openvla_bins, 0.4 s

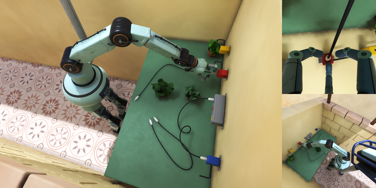R 431 -133 1031, 84 28 46, 40 -90 -18, 35, tips 0 -24 133, 23 13 132, -22 13 133. Base. Camera 1043, -15 -47 -87

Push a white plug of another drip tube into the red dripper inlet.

131 128 128 107 175 121 42 128 130 128 124 126 128 132 127 128 128 128 128
